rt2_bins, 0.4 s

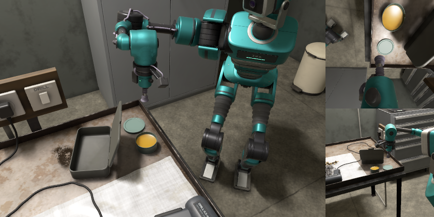R 471 -310 110, 12 -2 -99, 90 -41 12, 40. Camera 1067 -54 631, -72 -24 -65, -31 95 -1

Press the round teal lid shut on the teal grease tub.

0 141 102 96 130 128 81 0
